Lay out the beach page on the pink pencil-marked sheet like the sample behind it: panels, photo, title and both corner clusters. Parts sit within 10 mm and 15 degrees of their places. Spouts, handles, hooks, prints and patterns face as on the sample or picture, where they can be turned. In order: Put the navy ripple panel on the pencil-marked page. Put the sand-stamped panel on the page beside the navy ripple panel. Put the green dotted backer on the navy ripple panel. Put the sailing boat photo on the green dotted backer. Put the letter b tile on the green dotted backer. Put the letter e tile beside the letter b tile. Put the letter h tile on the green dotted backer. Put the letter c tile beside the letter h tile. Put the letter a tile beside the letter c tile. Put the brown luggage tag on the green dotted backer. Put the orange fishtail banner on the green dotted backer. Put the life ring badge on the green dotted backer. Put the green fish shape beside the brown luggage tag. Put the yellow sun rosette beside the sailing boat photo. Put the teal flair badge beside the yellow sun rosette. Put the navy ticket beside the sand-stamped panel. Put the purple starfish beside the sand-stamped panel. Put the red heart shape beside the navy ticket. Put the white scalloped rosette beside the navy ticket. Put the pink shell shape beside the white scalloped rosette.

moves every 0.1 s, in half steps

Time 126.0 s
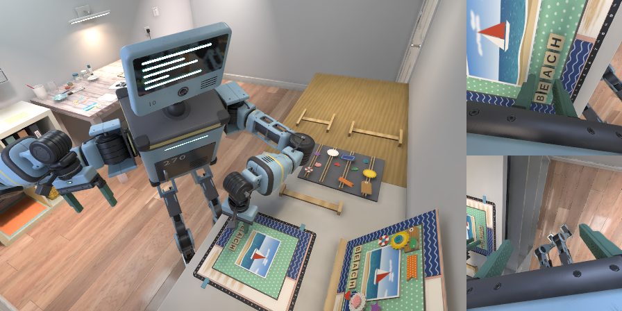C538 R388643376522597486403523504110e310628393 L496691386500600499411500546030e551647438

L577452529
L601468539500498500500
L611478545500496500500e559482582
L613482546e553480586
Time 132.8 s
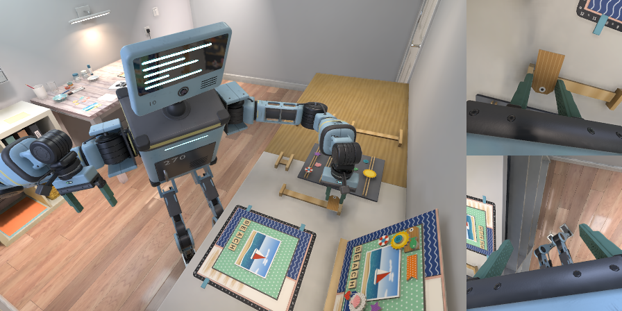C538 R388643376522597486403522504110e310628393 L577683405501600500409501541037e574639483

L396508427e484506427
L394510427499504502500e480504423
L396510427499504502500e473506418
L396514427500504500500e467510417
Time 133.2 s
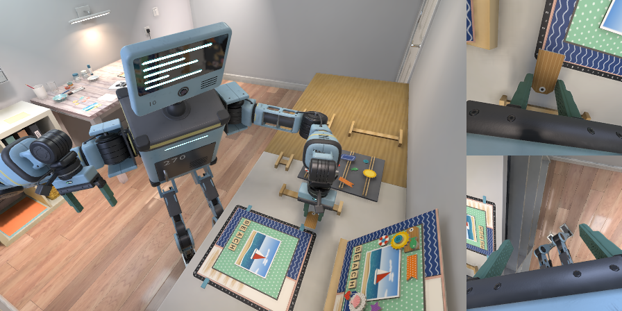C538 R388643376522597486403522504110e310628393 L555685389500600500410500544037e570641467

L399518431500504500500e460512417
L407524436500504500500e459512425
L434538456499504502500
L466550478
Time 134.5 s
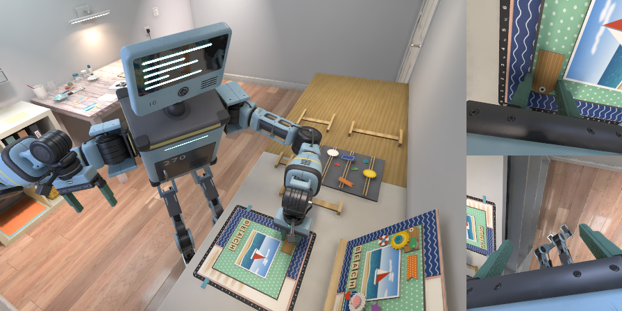C538 R388643376522597486403522504110e310628393 L537699377500600500411500546039e560648450

hold
hold
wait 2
L500484500
L501464503500498500500
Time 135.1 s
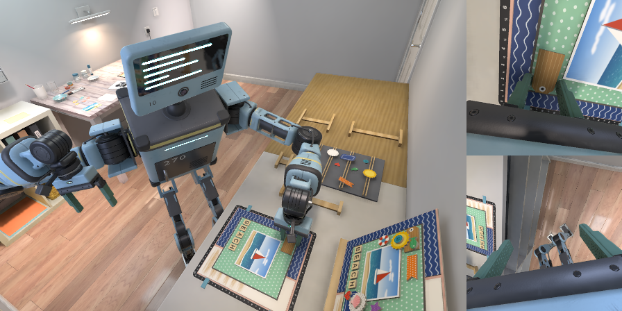C538 R388643376522597486403522504110e310628393 L537698377500600500411500547042e560647450

L513446512500492500500
L529438525502484501487
L552448547503472503500
L574462569505458504500e540482572
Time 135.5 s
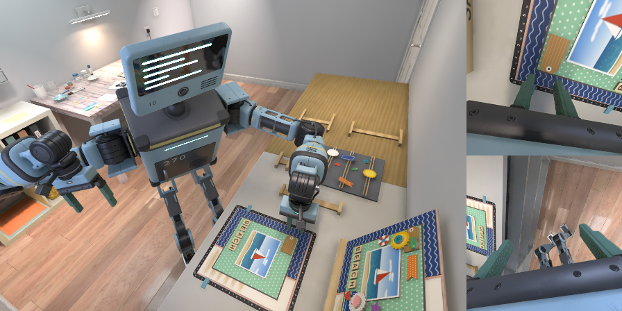C538 R388643376522597486403523504110e310628393 L543686382499600501406499535029e564643456

L584474580505452504500e540480581
L586478580505452504500
L586484580507452505500
L588486581507450503500
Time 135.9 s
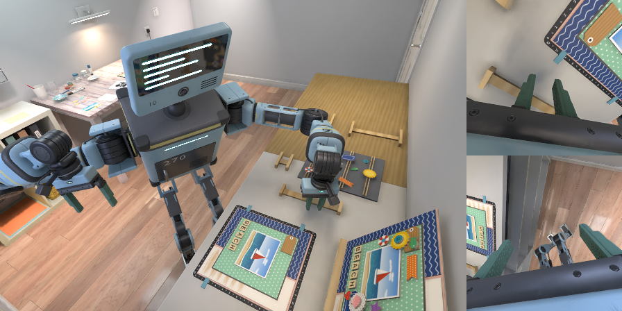C538 R388643376522597486403523504110e310628393 L561681400495600503400495500029e572640474

L588494581509450504500
L590498582509450504500
L588504581508450501500
L588506581508450501500e506492561
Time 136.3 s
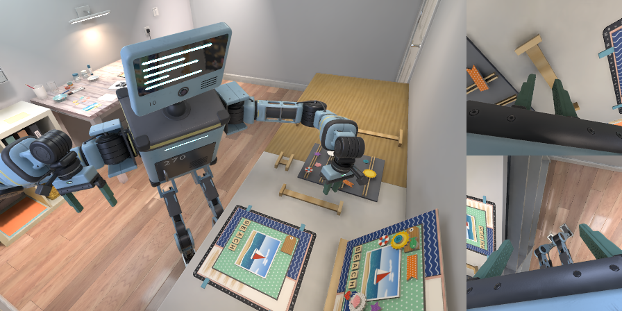C538 R388643376522597486403523504110e310628393 L581681417490599506408493462029e575639489

L588512581510452502500e502492553
L587518579511452500500e500492548
L580522574511456500500
L571520565509460499500
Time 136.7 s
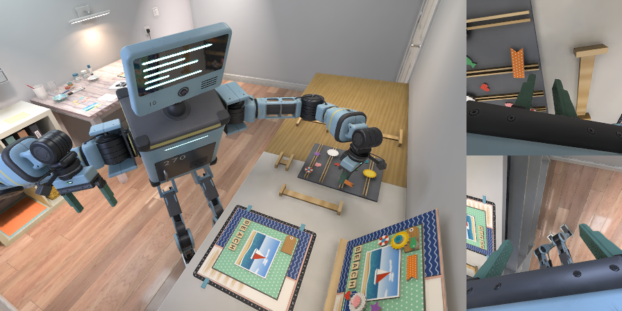C538 R388643376522597486403522504110e310628393 L599684434486599509427496432029e575638499

L552516547507470499500
L532512528504482500500
L514504512
hold
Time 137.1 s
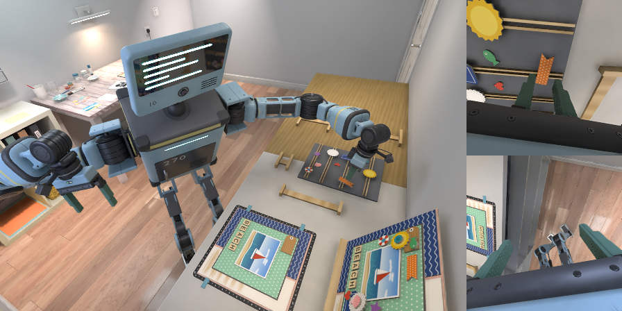C538 R388643376522597486403522504110e310628393 L607687442485598510438499421029e575638502

L500500500
hold
L500502500
L497512501
L495522502
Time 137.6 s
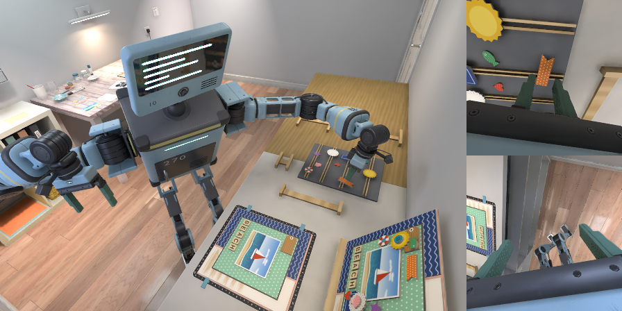C538 R388643376522597486403522504110e310628393 L607688442485598511438499422029e575639502

L495530502
L497534503
L497528503
L497522503
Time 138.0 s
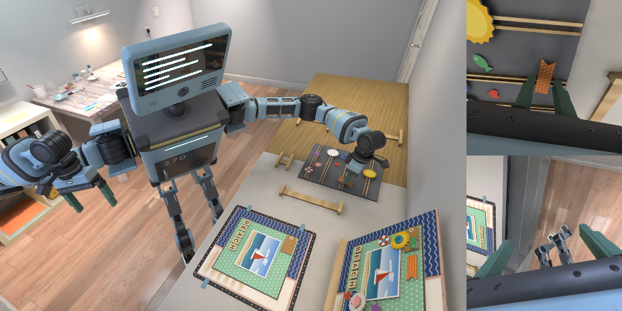C538 R388643376522597486403522504110e310628393 L606695443485598511438499422029e575640503

L497518501
L497514501
L498508499
hold
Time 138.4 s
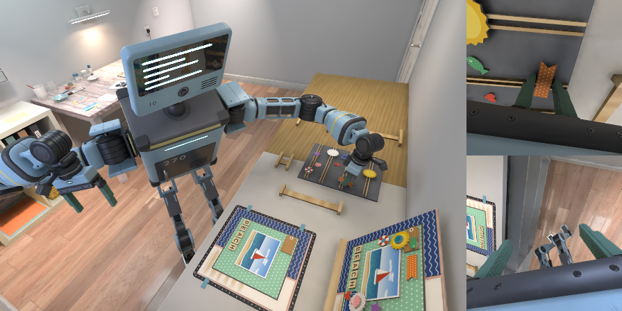C538 R388643376522597486403522504110e310628393 L605697443485598510438499422029e575641504

L500500500
L500500500500500500492
hold
hold
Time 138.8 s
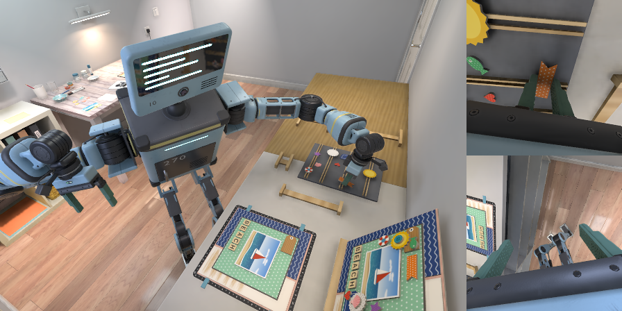C538 R388643376522597486403522504110e310628393 L605697443485598510438499422023e575641503

hold
hold
hold
L500482500
L497462497
